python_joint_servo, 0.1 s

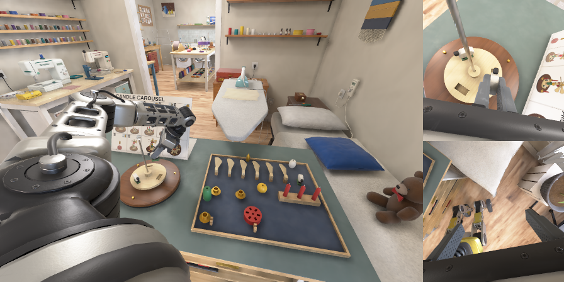R joints 161 65 -120 108 128 -115 44, 300 -320 454, 0 0 -100, 0 -100 0, 110. L joints 73 81 -95 77 69 -103 -33, 261 624 115, -57 34 -75, 52 86 0, 13. Torso joints 415. Base. Head 50 34. Camera 97 68 537, 53 63 -56, 77 -64 0
right.servo_j([2.811, 1.138, -2.097, 1.885, 2.234, -2.013, 0.764])
right.gripper.move(0.110)
left.servo_j([1.280, 1.407, -1.665, 1.338, 1.208, -1.798, -0.584])
left.gripper.move(0.013)
torso.move(0.415)
base.move(0.000, 0.000, 0.000)
head.move(0.871, 0.593)

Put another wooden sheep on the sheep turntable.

left.servo_j([1.228, 1.415, -1.678, 1.244, 1.249, -1.731, -0.585])
left.gripper.move(0.000)
